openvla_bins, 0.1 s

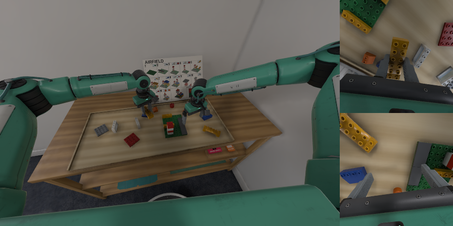R 134 33 660, -1 68 73, -89 32 -32, 110. L -135 -10 672, -1 69 73, -79 44 -43, 30. Base. Camera 568, 0 -69 -73

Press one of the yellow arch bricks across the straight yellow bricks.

144 132 124 128 152 152 254 150 131 125 128 145 147 45 128 128 128
